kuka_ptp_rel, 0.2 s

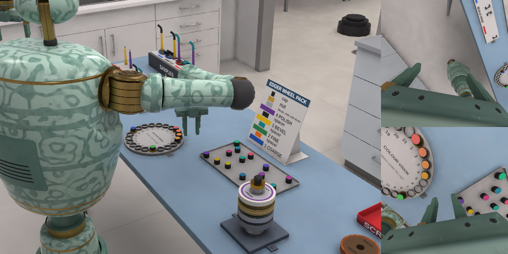R joints 84 55 -94 113 108 -96 53, 421 -253 85, 0 0 -100, 57 -82 0, 32. L joints 156 74 -134 95 153 -131 77, 394 483 336, 0 0 -100, 23 -97 0, 110. Torso joints 387. Base. Camera -941 -879 911, 80 37 -47, 42 -91 0

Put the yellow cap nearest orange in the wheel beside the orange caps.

R: PTP_REL {A1 -1.55, A2 7.95, A3 0.89, A4 2.21, A5 -1.05, A6 1.52, A7 -7.00}
